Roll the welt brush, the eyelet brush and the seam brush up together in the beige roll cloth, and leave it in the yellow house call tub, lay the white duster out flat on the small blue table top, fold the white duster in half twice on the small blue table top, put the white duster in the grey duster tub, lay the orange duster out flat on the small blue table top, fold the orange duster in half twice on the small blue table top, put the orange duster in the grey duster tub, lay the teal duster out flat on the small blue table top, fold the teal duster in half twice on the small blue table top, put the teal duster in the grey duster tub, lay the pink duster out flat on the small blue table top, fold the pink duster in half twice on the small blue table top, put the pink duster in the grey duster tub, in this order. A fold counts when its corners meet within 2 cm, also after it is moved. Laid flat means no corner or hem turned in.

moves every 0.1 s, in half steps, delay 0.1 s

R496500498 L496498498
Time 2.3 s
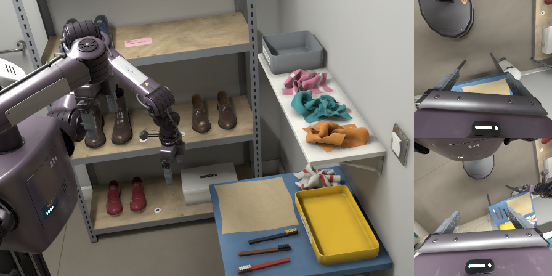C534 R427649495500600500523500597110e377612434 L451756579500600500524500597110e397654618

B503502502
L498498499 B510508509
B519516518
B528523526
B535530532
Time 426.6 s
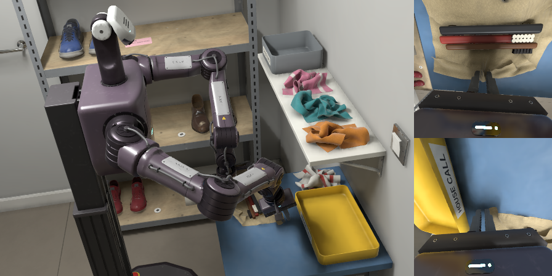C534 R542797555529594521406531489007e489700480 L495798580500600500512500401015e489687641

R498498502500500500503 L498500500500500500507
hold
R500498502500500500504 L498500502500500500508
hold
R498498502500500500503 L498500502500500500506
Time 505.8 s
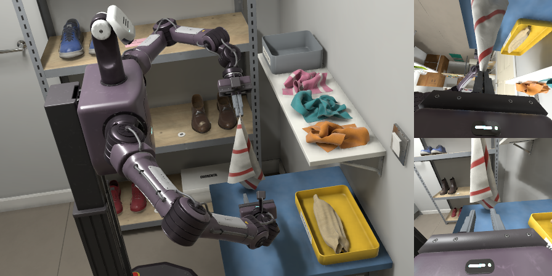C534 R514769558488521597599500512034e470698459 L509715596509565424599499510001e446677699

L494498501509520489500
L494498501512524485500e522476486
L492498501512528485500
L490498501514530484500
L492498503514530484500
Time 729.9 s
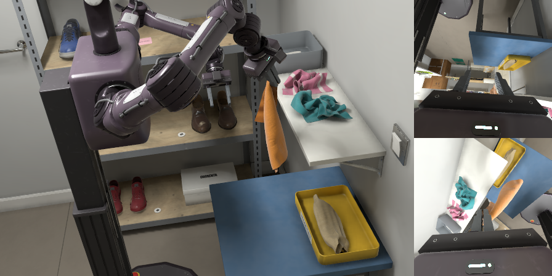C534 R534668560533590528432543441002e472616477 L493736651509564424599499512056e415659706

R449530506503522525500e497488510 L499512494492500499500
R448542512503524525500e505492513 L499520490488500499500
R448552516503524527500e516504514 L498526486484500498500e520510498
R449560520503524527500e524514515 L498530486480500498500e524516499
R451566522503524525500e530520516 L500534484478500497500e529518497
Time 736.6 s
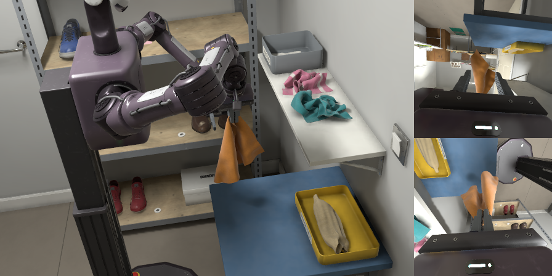C534 R504705574495597526401500483002e485626485 L494756642512526404599500512056e431672703

R498500498500476500500 L505486476
R496498498500472500500 L505484472
R496498498500470498500 L507482471502500500500
R496498498500468498500 L508482469
R496498498500466500500 L506482468
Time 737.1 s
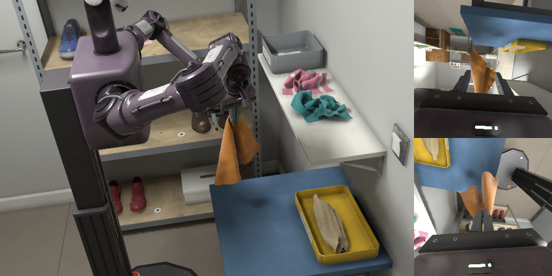C534 R504705575489597524410500457002e486625487 L497752635511528405599500512056e431670704

R498498498500466500500 L508482469502500500500
R498500498500466500500 L508480467
R498498498500468500500 L508480467
R498498498500466500500 L508482467502500500500
R498498498500466500500 L508482467
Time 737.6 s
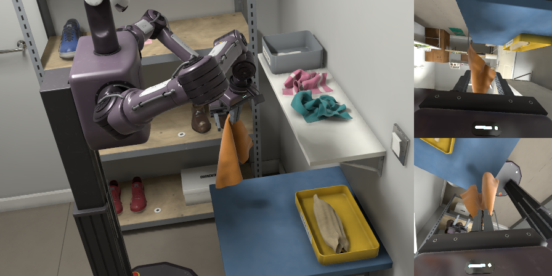C534 R505705575482597519428500430002e487622492 L499747627511529405599501512056e431670704

R496500498500466500500 L508480467502500498500
R498500498502468498500 L508480469e514492498
R498498496502470498500 L506482470502500500500
R498498496500472500500e499482526 L505484472
R496498498500476500500 L505488476
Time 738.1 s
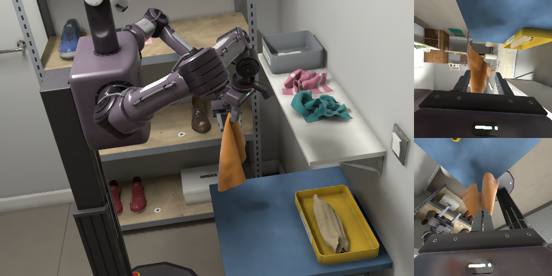C534 R505705574477597513453501412002e487619498 L502743619511530405599500512056e434668703

R498498498500480500500 L504488480
R498500498500486500500 L502490486502500500500
R498500496500492500500 L501494490
R496498496500496500500 L499496494
hold
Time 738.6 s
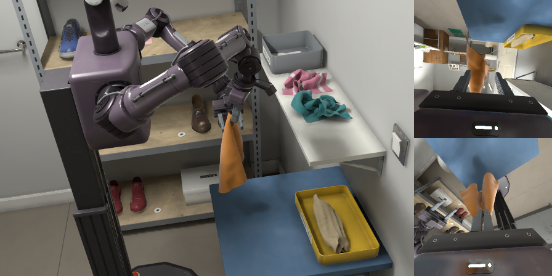C534 R505705574476597510463500407002e487617500 L503741616511531406599500512056e435668703

hold
hold
R498500498
hold
hold
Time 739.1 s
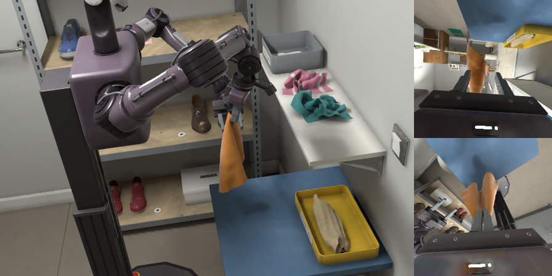C534 R505705575476597510463500407002e487617500 L503741616511531406599500512056e435668703

hold
hold
hold
hold
hold
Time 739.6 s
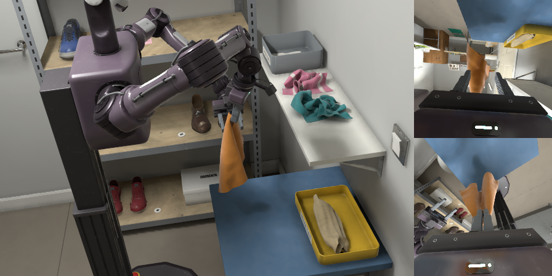C534 R505705575476597510463500407002e487617500 L503741616511531406599500512056e435668703

hold
hold
hold
hold
L508500487496506500497
L517500474492514499500
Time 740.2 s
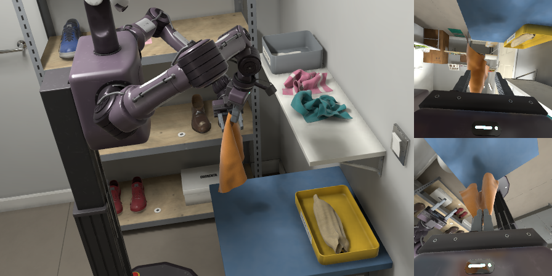C534 R504705575476597510463500407002e487617500 L504741615510530405599500510056e436669702

L525500461490520499500
L530502451490522499500
L522504452494516499496
L511504457496508500495
L500504462
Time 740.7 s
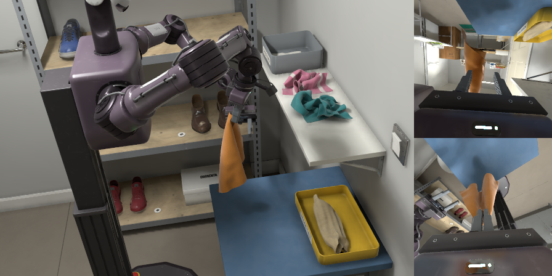C534 R505705574476596510463500407002e487617500 L510742604495522403600500494048e452674695

L496504463
L494506465
L496506467500500500497
L497504475
L498502484
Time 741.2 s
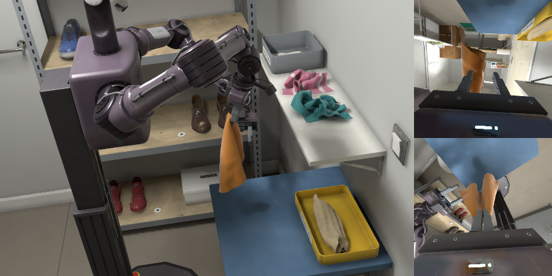C534 R505705574476597510463500407002e487617500 L510744595494522403600500494045e455677692

L497500492
hold
hold
hold
hold
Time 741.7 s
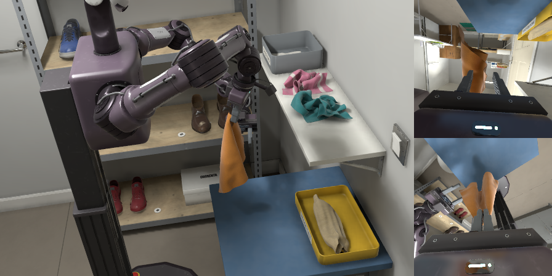C534 R505705574476597510463500407002e487617500 L510744594494522403600500494045e455678692

L498500500502500500460
L498500500502500500460
L498500498502500500460
hold
L496498498500500500466
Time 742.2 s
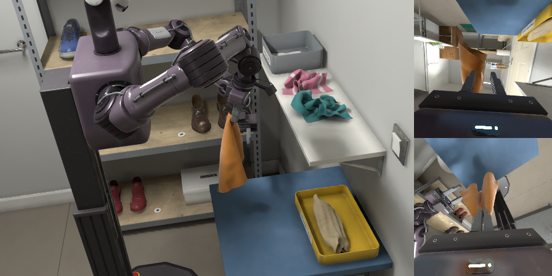C534 R505705574476597510463500407002e487617500 L510744594494523403600500494019e455677692

hold
hold
hold
hold
hold
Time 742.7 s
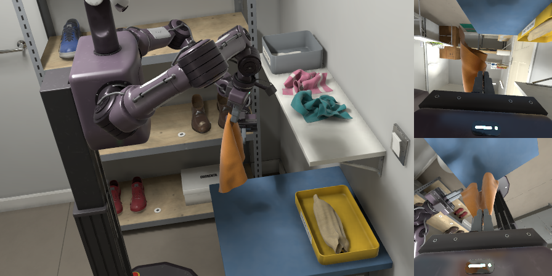C534 R505705574476597510463500407002e487617500 L510744594494523403600500494002e455677692

hold
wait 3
R496502496498504498500 L496496500504498500500
R493504489496508498500 L492492501508498501500
R490508483496516496500 L486486502516498502500
R489512477495524493500 L481480504522498503500
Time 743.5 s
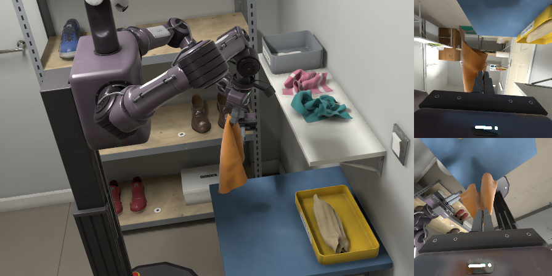C534 R504706573478597509457499410002e487618498 L508743595496529404600501496002e453674694

R487516470491530493500 L477478503526496503500
R486518468489532493500 L475478505530496504500
R483518470489532493500 L473478507532498504500e495452509
R485518470489532495500 L473476507532498506500e495454505
R486520468489532495500 L473478505534496506500
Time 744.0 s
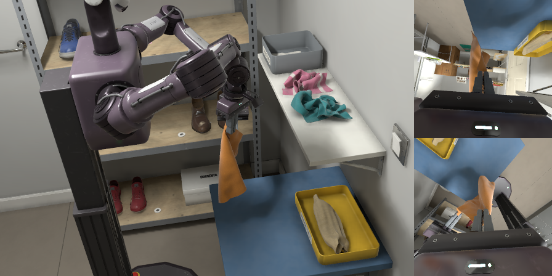C534 R500711565487599505432494427002e486620493 L502737597497554416600506500002e449662698

R484520468489532495500 L471480505534498506500
R481520472488530497500 L471480503532500506500
R481520474488528499500e504502504 L472484501532500506500
R479522473486528500500 L470486500534500506500
R479522475486528500500 L468486500533500508500
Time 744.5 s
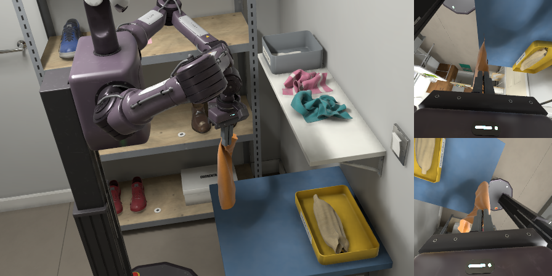C534 R496717557490599496414489450002e487622492 L494732598495577437599510504002e451654697

R477524475486526500500 L468486498533500510500
R477524475486526502500 L468488496535500510500
R477524475486526502500 L466488496535500510500
R477524477486524502500e508498521 L466488498533500510500e550456450
R478522479486522502500e503486525 L470488498531500510500
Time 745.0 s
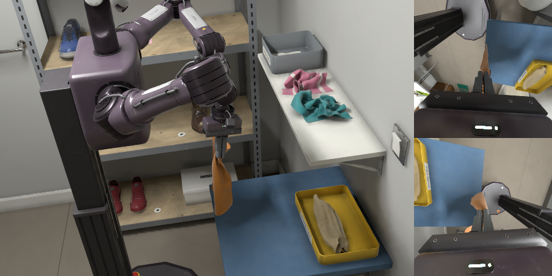C534 R490724551486598485405482475002e489624495 L486729598487593465598517509002e463643687

R480518484488518503500e506496521 L472488499527500507500
R485512488492514503500e507506511 L478492499519500506500
R491508493496510502500e504502504 L486494498511500505500
R495504495e502502502 L494496499506500503500
L496498500
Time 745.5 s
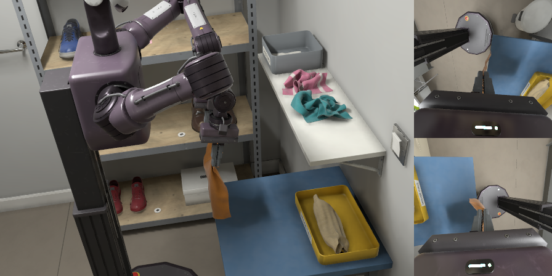C534 R487728548482596480403479488002e490624497 L481727598482596480597521512002e469638678

hold
hold
hold
hold
R498498502 L498500500
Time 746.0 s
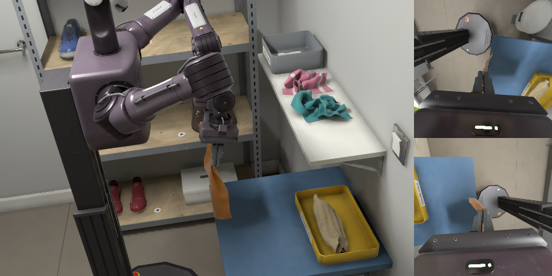C534 R487728548482596481403479488002e490624497 L481727598482596480597521512002e469638678

R498498504
hold
hold
hold
hold
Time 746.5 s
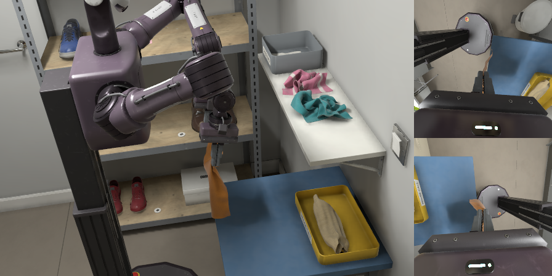C534 R487728549482596481403479488002e490624498 L481727598482596480597521512002e469638678

hold
hold
hold
R488506497500500502500 L486506500500500504500
R477512491499500506500 L475512503499500506500
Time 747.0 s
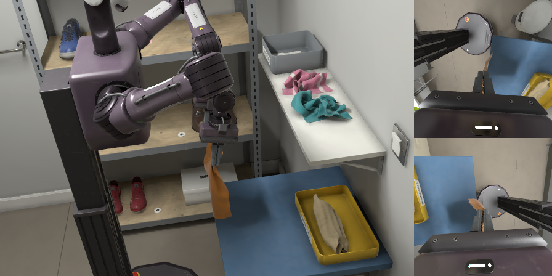C534 R486728548481596480403479488002e490624498 L480728598481596480597522512002e469638678

R465518488497502510500 L463518504499500510500
R459520487497502512500 L457522503499500512500
R463518488499500510500 L464518502499500510500
R473514491499500508500 L472512501499500508500
R485506494 L484506500
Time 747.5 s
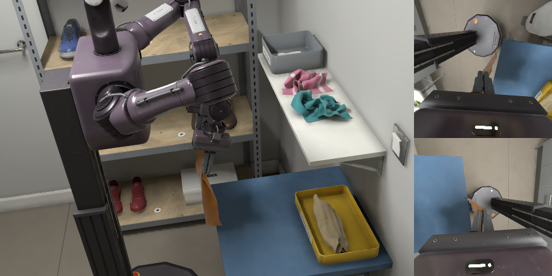C534 R478733545473594479405470489002e492628497 L471733599472594479595530511002e469643680

R494502497500500502500
hold
R498498500
hold
hold
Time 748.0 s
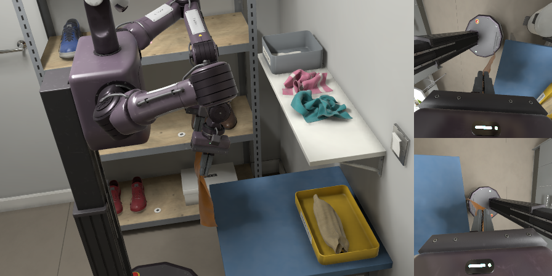C534 R477733545472594479406469489002e492629496 L471733599472594479594531511002e469643680

hold
hold
hold
hold
hold
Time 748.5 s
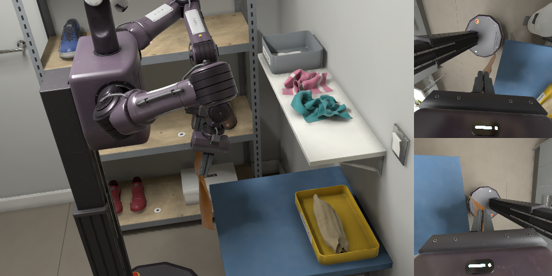C534 R477733545472594479406469489002e492629496 L471733599472594479594531511002e469643680

hold
hold
hold
hold
hold
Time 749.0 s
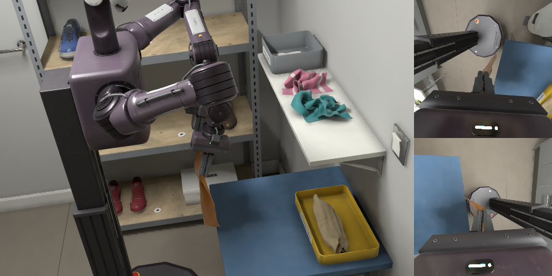C534 R477733545472594479406469489002e492629496 L471733599472594479594531511002e469643680

hold
hold
hold
hold
hold
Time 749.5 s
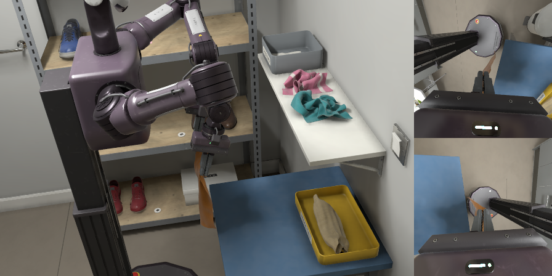C534 R477733545472594479406469489002e492629496 L471733599472594479594531511002e469643680

R492520497500500504500 L492520501500500504500
R486544496499500508500 L486544500499502508500
R486562496501500508500 L486564500499500510500
R490572497501500508500e522544521 L488574501499500508500e520538486
R492572497e521542527 L492572501500500504500
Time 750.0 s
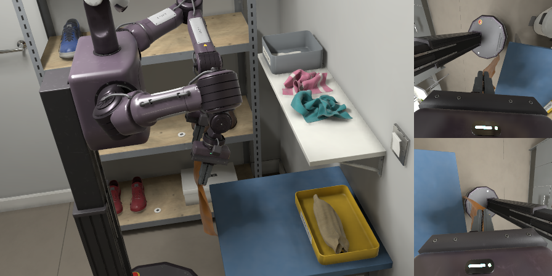C534 R475746544466591479408463489002e497637500 L469746599466591479592537511002e473650678

R498566500e518554516 L498566502
R502564500e515564506 L502566500
R504566498e511564509 L504566500
R510568501e509566509 L510568501
R514570502500500498500e509564509 L514568502500500498500
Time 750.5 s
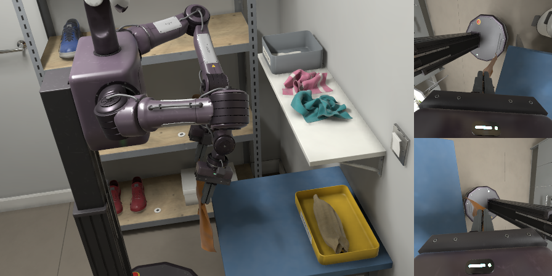C534 R477765544465591478408462489002e501654503 L470766599465591479592537511002e476661674

R518568502501500494500 L518568502500500496500
R522568503501500492500e502554514 L522568503501500494500
R528564503501500488500e498554504 L528564503501500490500
R536560504502500484500 L536558502500500484500
R546552505505500478500 L544552503503500478500
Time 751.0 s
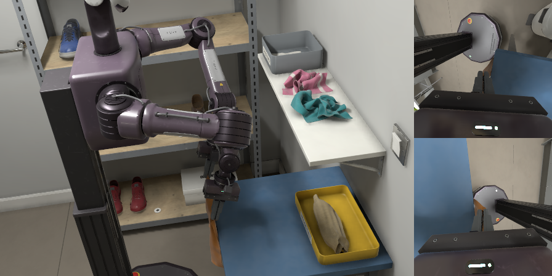C534 R484784545473594479405471489002e501668506 L478784600473594479595530510002e479670668

R552544506505500476500e494534497 L552546506503500474500
R554532506503500476500e491538489 L554532506503500476500e494526501
R556518507503500478500e493528491 L554518506502498480500
R556510507502500482500e496516498 L556510507502498482500
R558508507502500482500e501504508 L558508507502500482500
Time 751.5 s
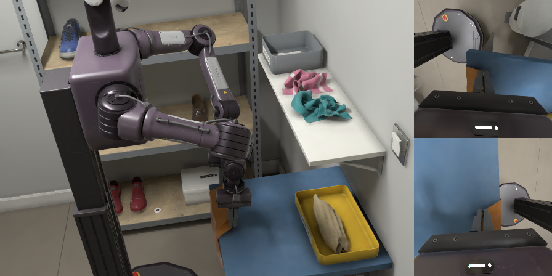C534 R500792547493598482401490488002e499675504 L493792602492598482599510512002e478675667

R557508509502500482500 L560508507502500482500
R560504507502500484500 L560506507502500484500e496518498
R560504507502500486500 L558504507502500486500e494520499
R560504507501500488500 L558504507502500486500e501510492
R558504507501500488500 L560502505502500486500e508502485
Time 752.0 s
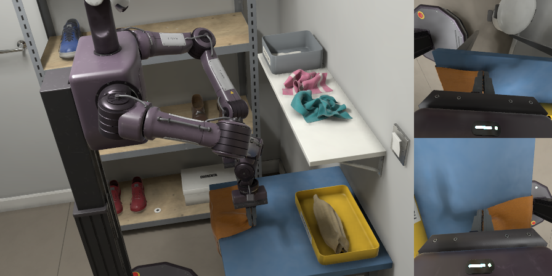C534 R517794549506598483401504488002e500675508 L510795604506598483599496511002e478678666

R556502507501500488500 L560502507501500488500
R554502506501500488500 L556502507501500490500
R552502506501500490500 L550502506501500490500
R550502506501500492500 L548502506499500490500
R547500508503500492500 L548502504499500490500
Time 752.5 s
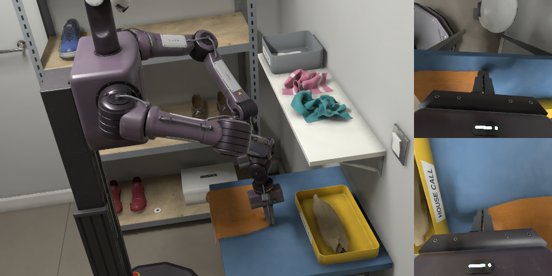C534 R532796551515598484402513488002e500677512 L526796606515598484598487511002e480679662

R538500504503500492500e497512506 L540500503501500492500
R526500501501500494500e496518504 L526500503
R512500499 L512500501
L502498500500500498500
hold
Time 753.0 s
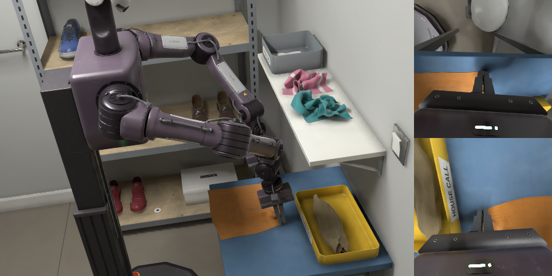C534 R539796552519597485402517488002e500679512 L532796606519597484598483511002e481680660

hold
hold
hold
R510498497502500498500 L512500501500498498500
R521500494504500496500 L524500503
R525500493 L528500503500500498500
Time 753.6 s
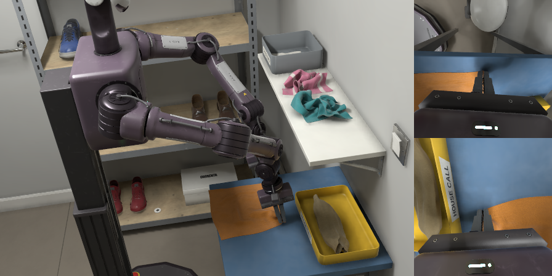C534 R541796552520597486402518489002e500679512 L534796607520597485598482512002e481680659

R521500492504498498506 L526500505500500496510
R515500496 L516500504500500498506
R506498497500500500509 L506498503502500500510
R502498500 L502498502
R500498500500500500512 L502498502500498498516
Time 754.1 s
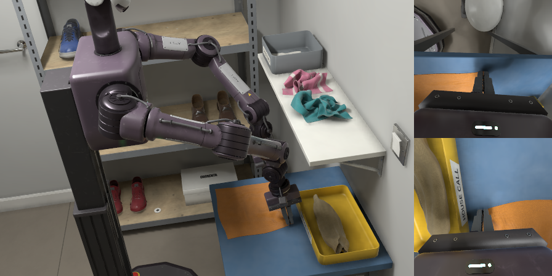C534 R545796550520597488403519488011e500679512 L539796608520597485598482511002e482681656

R500498498 L502498502
R502498498500500498503 L502498500500500500515
R502498498 L504496500
R502498496 L504496500500500498500
R506496497502500498500 L508496503500500496500e505496491
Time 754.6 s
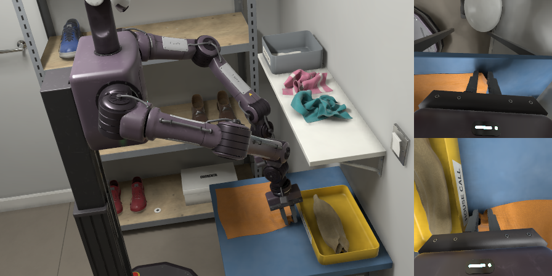C534 R546796550521597488403520488020e500679512 L541796608521597485597481512021e482681656

R508494499504500496500 L509496505500500496500
R506494499504500496500 L508494503500500496500
R503490494506498497504 L504492504500500496505
R499478490508492497500 L499480510500496496500
R496464485511488495508 L492466513502490496509
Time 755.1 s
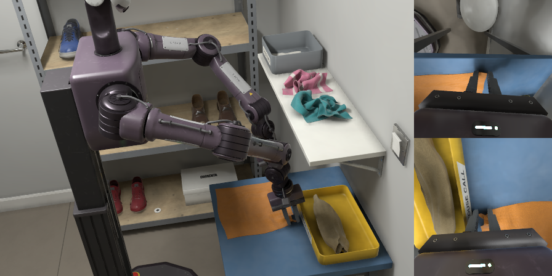C534 R548795549524597493403523488020e499677506 L543795609524596486597477512021e482679657

R490460485510486497500 L490460513502488496500
R489464487510486497500e495470459 L491462511502488498500
R493478493506492499500 L493478507
R496492500
L498500502
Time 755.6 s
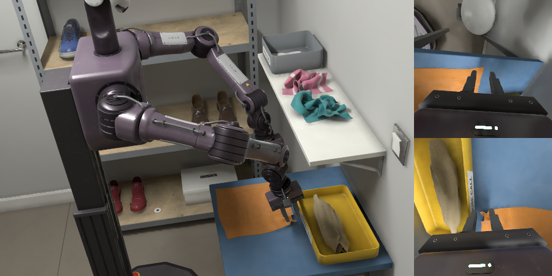C534 R547787546526597503406526480028e498670496 L542787612527596490595475520030e481674662

hold
L498498500
hold
hold
hold
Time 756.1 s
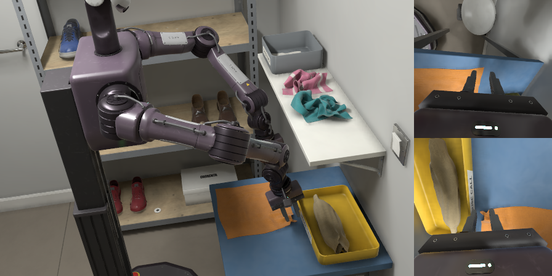C534 R547787546526597503405526480028e498670496 L542787612527596490595475520030e481674662

hold
R498498502498494500497
R496498504496488500494
R495498507494480499500e501506508
R493500511492474499492e499512506
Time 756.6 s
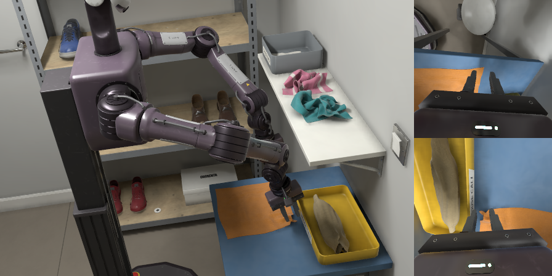C534 R547787547526597503408525471028e498670496 L542787612527596490595476520030e481674662

R490500513492470499500
R490500515492466499500
R494498515492466499500
R492500515490466499495
R492498513490466497500e504504517
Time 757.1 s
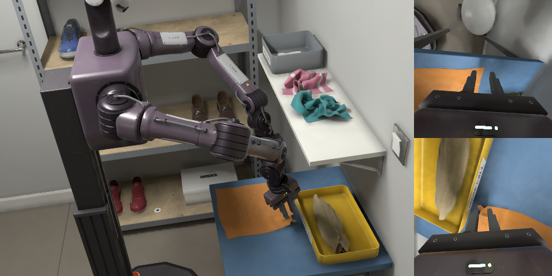C534 R545787551526597503422522442015e499670500 L542787612527596490595476520030e481674662

R492498513492466497500e501508508
R493500511492466499500e503506512
R494500513490466499496e504508519
R496500516490466499500
R494502515492466499500
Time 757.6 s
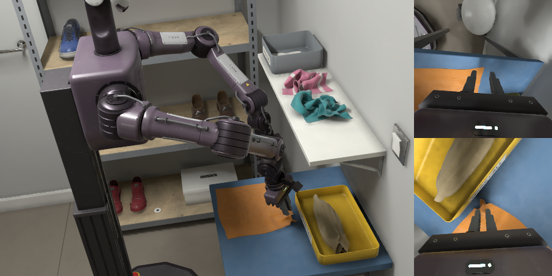C534 R544788555526597503446517418011e500670502 L542787612527596490595475520030e481674662

R496500516492466499500e502506514
R498500514492466499500e501514512
R500502516494466499500e501516512
R500504516494466499497e500516514
R502504516492468499500e502512520
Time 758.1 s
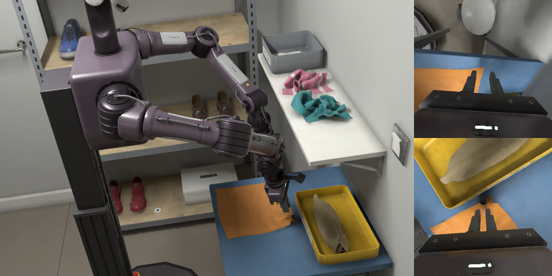C534 R544789559525597504476511404011e500672505 L542787612527596490595476520030e481674662

R502504516492466499500e502512520
R502506516492466499496
R502506516494466499500
R504506515494466499500e501508522
R502508514492468499495e499516522
